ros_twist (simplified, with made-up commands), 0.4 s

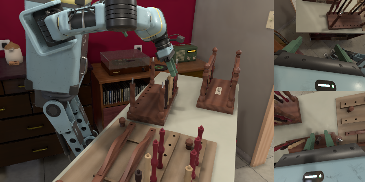R 502 -231 234, 39 -16 -90, -38 -93 0, 32. L 339 350 297, 49 -42 -76, -64 -76 0, 110. Base. Camera 265 -1178 585, 7 90 -42, 100 -7 2

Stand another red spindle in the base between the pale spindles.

right_twist: {linear: {x: 0.013, y: -0.231, z: 0.027}, angular: {x: 0.01, y: 0.00, z: -0.05}}
right_gripper: {position: 0.032}
left_twist: {linear: {x: 0.000, y: 0.000, z: 0.000}, angular: {x: 0.00, y: 0.00, z: 0.00}}
left_gripper: {position: 0.110}
cmd_vel: {linear: {x: 0.000, y: 0.000}, angular: {z: 0.000}}
